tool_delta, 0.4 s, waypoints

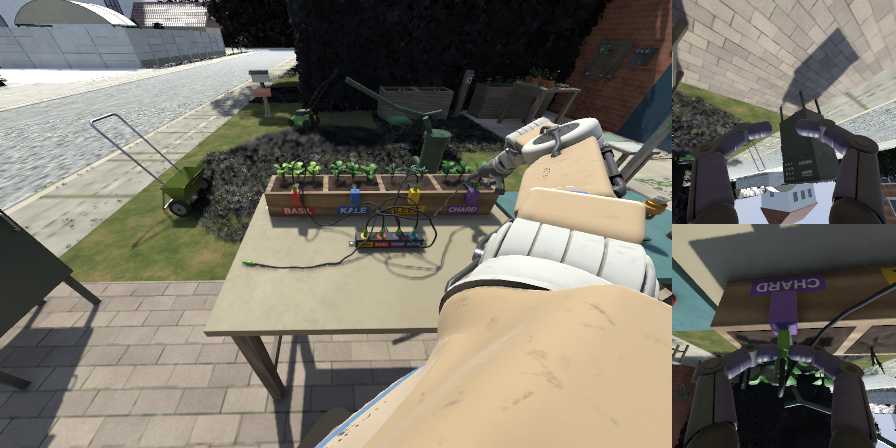R 511 411 716, 9 79 60, -99 0 14, 8, tips 0 -13 130, 0 12 131. L -599 373 -289, -43 82 38, -74 -8 -67, 25, tips 0 21 130, 0 -20 130. Base. Head -46 40. Camera 1363, 0 64 77, 100 0 0

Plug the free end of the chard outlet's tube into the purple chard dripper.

R515499514500502500492t500524481i500466468 L499499500500500500499t500500500i500499501 B500500500
